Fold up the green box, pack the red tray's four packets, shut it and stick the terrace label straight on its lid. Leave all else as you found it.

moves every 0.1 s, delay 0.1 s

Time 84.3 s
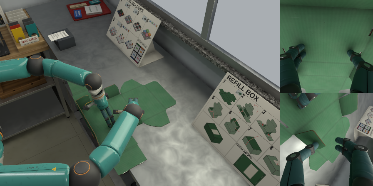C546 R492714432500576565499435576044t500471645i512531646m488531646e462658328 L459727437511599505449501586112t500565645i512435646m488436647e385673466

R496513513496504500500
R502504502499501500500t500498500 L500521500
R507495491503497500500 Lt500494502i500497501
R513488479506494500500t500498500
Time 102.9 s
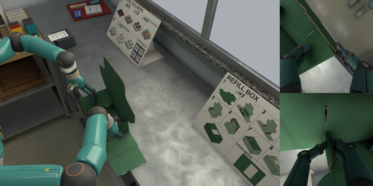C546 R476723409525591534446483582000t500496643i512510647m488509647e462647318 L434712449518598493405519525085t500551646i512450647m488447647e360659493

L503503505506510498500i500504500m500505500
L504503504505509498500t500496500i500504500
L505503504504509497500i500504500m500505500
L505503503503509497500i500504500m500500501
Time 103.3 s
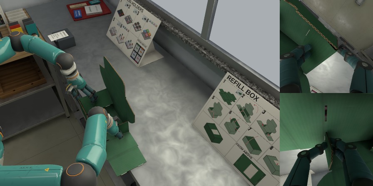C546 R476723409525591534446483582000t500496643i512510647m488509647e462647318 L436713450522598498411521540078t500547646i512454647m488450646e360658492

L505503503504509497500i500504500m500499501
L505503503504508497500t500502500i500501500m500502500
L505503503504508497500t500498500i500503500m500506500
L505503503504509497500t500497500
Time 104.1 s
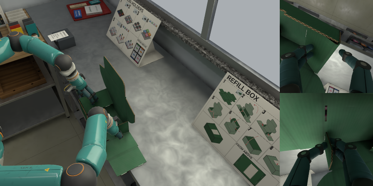C546 R476723409525591534446483582000t500496643i512510647m488509647e462647318 L439713452532595498429525566066t500542646i512459647m488458647e358659494

L506503504497517494500t500495499i500507499m500505499
L505503504497517493500t500495499i500508499m500505499
L504503503498513494500t500495499i500508499m500505499
L503502503499509496500t500496500i500509500m500504500
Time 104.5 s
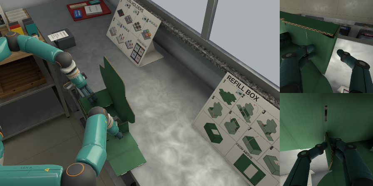C546 R476723409525591534446483582000t500496643i512510647m488509647e462647318 L441714453540591486450534580056t500536645i512462646m488464646e353661496

L502502502t500497500i500509500m500504500
Lt500497500i500509500m500504500
L501502501500500500500t500497499i500509499
Lt500497500i500509499m500503500
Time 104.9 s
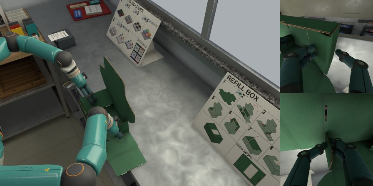C546 R476723409525591534446483582000t500496643i512510647m488509647e462647318 L442714453541590483456536582049t500532645i512465647m488468646e351662497

Lt500497500i500509499m500503500
Li500509499
Lt500498500i500510499m500503500
Lt500498500i500510499m500503500
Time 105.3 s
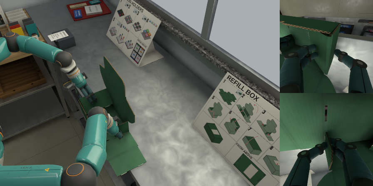C546 R476723409525591534446483582000t500496643i512510647m488509647e462647318 L442714453541589482456536582044t500529645i512467647m488471646e351662497

Lt500498500i500510499m500503500
Lt500497500m500503500
Lt500502501i500503500m500499501
Li500503500
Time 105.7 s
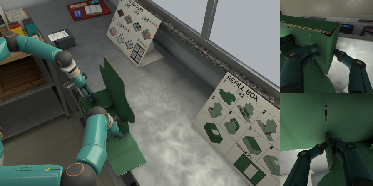C546 R476723409525591534446483582000t500496643i512510647m488509647e462647318 L442714453541589482456536582038t500527645i512469647m488473646e351662497

Lt500501500i500502499m500500501
Rt500517491i500483492m500482492 L502502502502499501500t500496499i500504499m500503499
R500512498 L504504503506499501500t500493499i500507499m500505499
R500511498t500515492i500484493m500484493 L505507504512499502500i500507499
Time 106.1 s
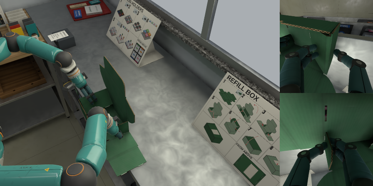C546 R476723409525591534446483582000t500496643i512510647m488509647e462647318 L442714453541590485455534583040t500527645i512468647m488472647e351662497

R500510498 L506510505519499504500
Ri500485493 L505510504519499504500
R500509498t500514493 L503508503516499503500t500497499i500506499m500504499
L501505502510499502500m500504499
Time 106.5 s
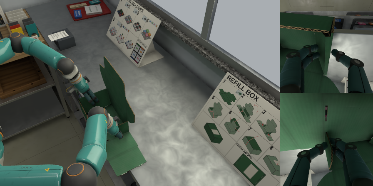C546 R477723409524591534446484582000t500496643i512510647m488509647e462647318 L444718456537593507453512588031t500522645i512472646m488475646e359660493

Ri500485494m500484493 Lt500497499i500506499m500505499
Lt500497499i500505499m500505499
Lt500496499i500506499
Lt500495499i500506499m500505499
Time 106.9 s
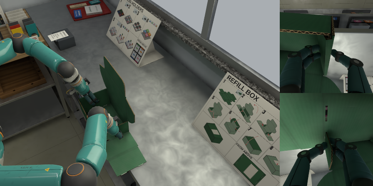C546 R477723409524591534446484582000t500496643i512511647m488509647e462647318 L444718456536592513453506588024t500519643i512476646m488479645e362660491

Lt500495499i500506499m500506499
Lt500495499i500507499m500506499
Lt500495499i500507499m500507499
Lt500494498i500507498m500507498
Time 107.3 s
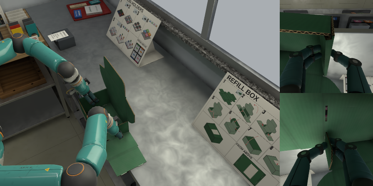C546 R477723409524591534446484582000t500496643i512511647m488509647e462647318 L444718456536592513453506588017t500515643i512480645m488482645e362660491

Lt500492498i500507498m500508498
Lt500491497i500507498m500508498
Li500505499
L501501499t500496499i500502500m500504499
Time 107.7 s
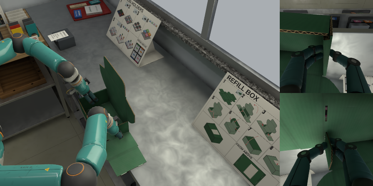C546 R477723409524591534446484582000t500496643i512511647m488509647e462647318 L444718456536592513453506588010t500512643i512485644m488486645e361660491

L501501500502500501500t500499500i500499501m500501500
L500500501504500503500i500498501
L500499502504500503500t500492497i500504499m500506498
Lt500486494i500510497m500512496
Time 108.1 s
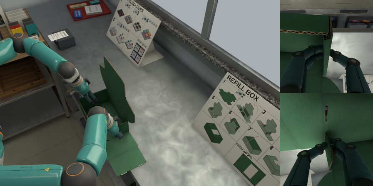C546 R477723409524591534446484583000t500496643i512511647m488509647e462647318 L444718457534593516453502588011t500512643i512484645m488485645e363659491

R499509499 Li500511496m500513495
Lt500486494i500512496m500515495
Lt500486493i500511496m500514494
Lt500485493i500511496m500515494
Li500511496
L501502500502499501500t500487494i500510497m500514495
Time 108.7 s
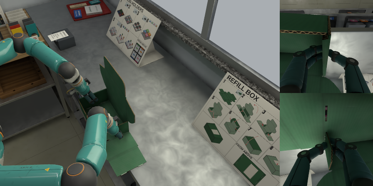C546 R476723409524591534446484583000t500496643i512511647m488509647e462647318 L443718457533593517453500588004t500509643i512487645m488488645e363659490

L501504499506499503500t500488494i500509497m500513495
L501507499510498506500t500489495i500508498m500512496
L501511499514497508500t500490495i500507498m500511496e525497481
L501516499514497508500m500510496
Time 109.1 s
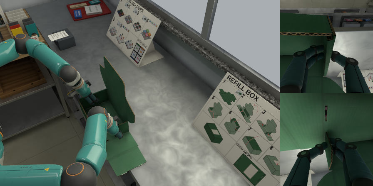C546 R476723409525591534446484583000t500496643i512511647m488509647e462647318 L444719457528592528451489586004t500509643i512488645m488488645e367658488

L501519499512497507500i500506498m500509497
L500518500508498506500m500507498
L500515501505499504500i500505499m500506499
Li500504499
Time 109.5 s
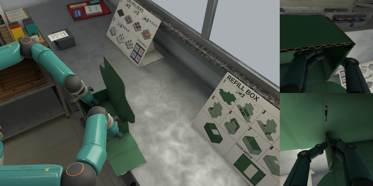C546 R476723409524591534446484583000t500496643i512511647m488509647e462647318 L444722456520588542450472582005t500511644i512488644m488490644e376658480

L499511502m500505499
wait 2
L499511501
L499514501
L499515502
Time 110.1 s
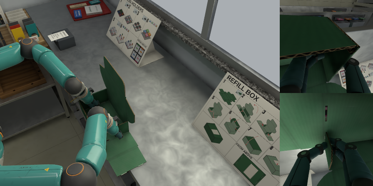C546 R476723409525591534446484583000t500496643i512511647m488509647e462647318 L444723456520588544450471581005t500511644i512488644m488490644e377659479

L499513502
L499511501
hold
hold
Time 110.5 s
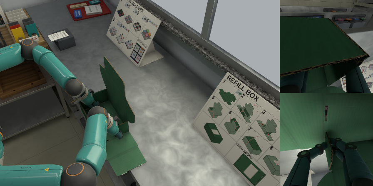C546 R476723409525591534446484583000t500496643i512511647m488509647e462647318 L444725456520588544450471581005t500511644i512488644m488490644e377660479

L499505502t500490496i500502500m500504500
L499500502t500497499i500501500m500501500
L500498502497500500500t500501500i500499500m500499500
L501495503494501498500t500502500
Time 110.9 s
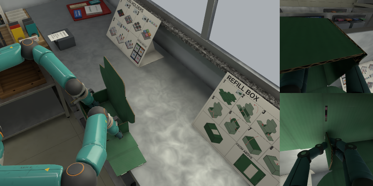C546 R476723409524591534446484583000t500496643i512511647m488509647e462647318 L444725456519588543450471582007t500512644i512487645m488489645e377660479

L503489504490502495500
L506485505488502493500m500501499
L507484506487502493500
L507485506489503494500
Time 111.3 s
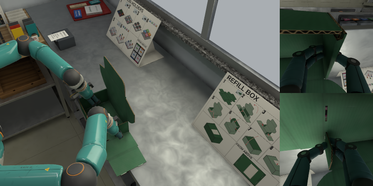C546 R476723409524591534446484583000t500496643i512511647m488509647e462647318 L445720458527592529451487586010t500513644i512486645m488487645e371658484

L506488505492502495500i500501499m500502499
L504492504494501497500m500503499
Li500502499
hold
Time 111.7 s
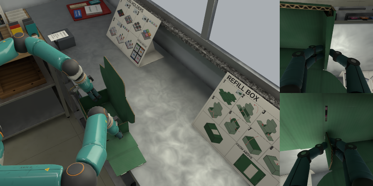C546 R476723409524591534446484583000t500496643i512511647m488509647e462647318 L448715459533593518452500588011t500514644i512485645m488486645e366657489

L501501501m500504499
Li500503499m500504498
L501500501500501500500i500502499
L500500501501507502500i500502499
L500500501503515505500t500502500i500500499m500502499
L500499500505526509500m500501499e505490497
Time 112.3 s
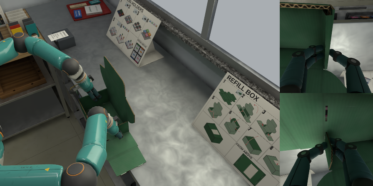C546 R476723409524591534446484583000t500496643i512511647m488509647e462647318 L448715459533593517456499590011t500514644i512485645m488487644e365657489

L500498499506534512500t500505500i500499499m500498499
L500497499506534512500t500506501i500497500m500494501
L500498500506530510500t500507501i500496500m500491502
L499498500506521508500t500507501i500494501m500490503
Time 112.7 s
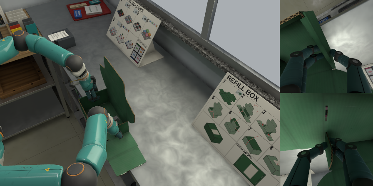C546 R476723409524591534446484583000t500496643i512511647m488509647e462647318 L448714458525596512499488599018t500518644i512480645m488486644e367654488

L500499499507514506500t500506501i500494501m500492502
L500499499507510505500t500506500i500493500m500493501
L500499499507509505500t500505500i500494500m500494500
L500499500507509505500t500506500i500493500m500494500
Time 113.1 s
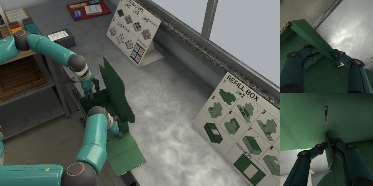C546 R476723409524591534446484582000t500496643i512511647m488509647e462647318 L447713458519597516524480595035t500526645i512471646m488476646e371652485

L501499499507509505500t500505500i500494500m500495500
L500499499507508505500t500505500i500494500m500494500
L500499499507508504500t500505500i500494500m500494500
L500498499507508503500t500505500i500495500m500494500
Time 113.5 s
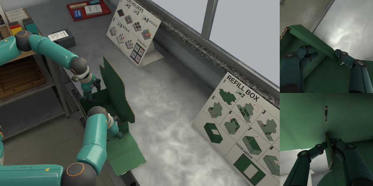C546 R476723409524591534446484582000t500496643i512511647m488509647e462647318 L447712458515596524538472588048t500532645i512463646m488470646e374650482

L500498498507507503500t500506500i500495500m500495500
L500498499506506503500t500505500i500495500m500495500
L500498498506506503500t500506500i500495500m500495500
L500497497506509503500i500496500m500495500
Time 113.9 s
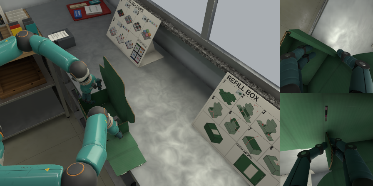C546 R476723409524591534446484582000t500496643i512511647m488509647e462647318 L447711457514594532548466581061t500538645i512457646m488464646e377649479

L500497496506512504500t500504500i500497500m500496500
L500497497505513504500
L500498497504512504500
L500499498502507502500i500502500e501494498
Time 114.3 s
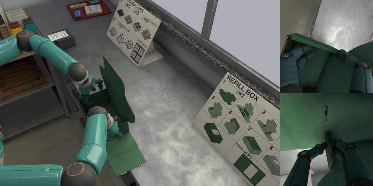C546 R476723409524591534446484582000t500496643i512511647m488509647e462647318 L447710456514592537561462570070t500543645i512452646m488459646e378647477

L500500500501503501500i500503500
Li500504500
Li500505500
Li500505500
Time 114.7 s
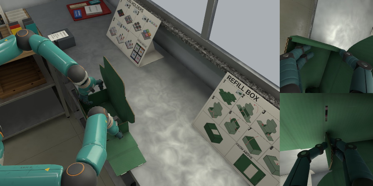C546 R476723409524591534446484582000t500496643i512511647m488509647e462647318 L447709455515591538566462565071t500543645i512452646m488459646e379646477

L500501501500501500500i500505500
L500503501500502500500i500505500
L500506501500503500500
L500508502500503500500i500505500
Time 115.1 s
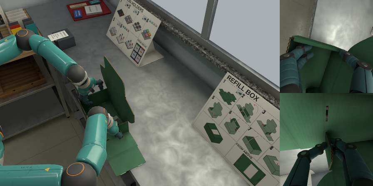C546 R476723409524591534446484582000t500496643i512511647m488509647e462647318 L447710455516591538567462564069t500543645i512455646m488459646e378646477

L500510502
L500512502
L500514502499501501500i500503501
L500516503t500498501i500502501
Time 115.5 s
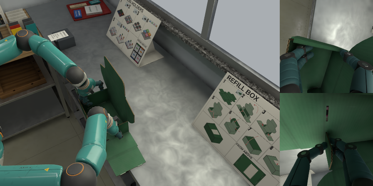C546 R476723409525591534446484583000t500496643i512510647m488509647e462647318 L447711455518590539568460562070t500545645i512458646m488458646e378647477

R500509499 L500517503i500501501
L501517503t500496501i500500501
L501517504t500495501i500499500
Lt500493502
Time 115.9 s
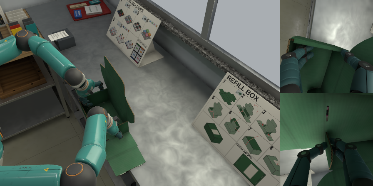C546 R476723409525591534446484583000t500496644i512510647m488509647e462647318 L447712454520590540567458561072t500547645i512459647m488458646e378647478

Lt500492502i500498500
Lt500491502
Lt500496501i500501500
Lt500493500i500504499m500503500
L499517503t500488500i500508499m500507500
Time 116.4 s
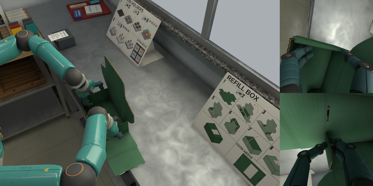C546 R476723409525591534446484583000t500496644i512510647m488509647e462647318 L447712455521589540567457560073t500549645i512458647m488459646e378647478

L498519503497501506500t500485500i500509499m500509500
L497520503497502506500i500505500m500505500
L496522503497502507500t500487501i500502500m500501500
L496522503496502507500t500489501i500500501m500497500
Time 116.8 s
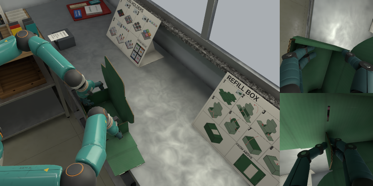C546 R476723408525591534446484582000t500496644i512510647m488509647e462647318 L447712454521589541568456559068t500550644i512463646m488466646e378647478

Lt500490501i500498500m500495500
Li500496500
Lt500490501m500496500
Li500496500
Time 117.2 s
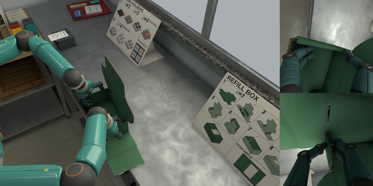C546 R476723408524591534446484582000t500496644i512510647m488509647e462647318 L446713454522589541569457558074t500553644i512463646m488462646e378648478

Lt500489502m500498500
Lt500487502i500499501m500499500
L498517504495500509500t500486502m500501500
L497516505493501512500t500484501i500501500m500502500
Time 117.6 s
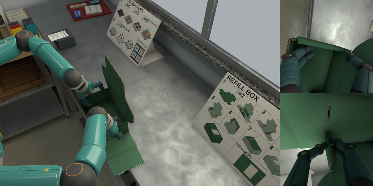C546 R476723408524591534446484582000t500496644i512510647m488509647e462647318 L446713454521589541570457557077t500554644i512461646m488460646e378648478

L496515505493501513500i500502500m500503500
L496515505493501513500t500482501i500503499m500503500
L496518504494501511500
L496521504t500483502m500501500
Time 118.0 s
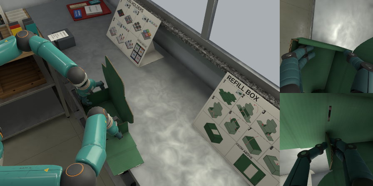C546 R476723408524591534446484582000t500496643i512510647m488509647e462647318 L446712455514592537574465558076t500554643i512460647m488462646e378647477

L495524503i500502500
L495525503t500484502m500499500
L496525503495500509500
hold
